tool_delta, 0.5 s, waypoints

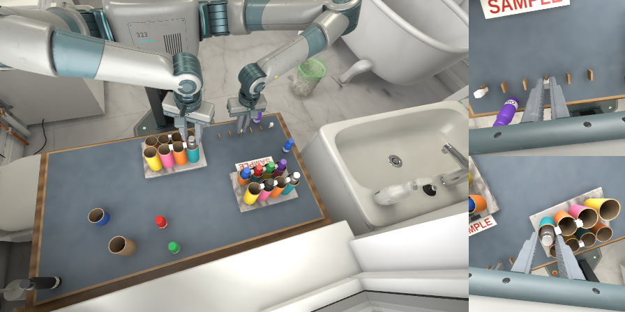R -69 618 393, 0 100 0, -97 0 25, 34. L 107 731 521, 0 100 0, -96 0 -28, 11. Base. Camera 778, 10 88 47, 99 -11 0

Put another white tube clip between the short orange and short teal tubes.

R522501467501500500496 L500537455500500500489 B500500500
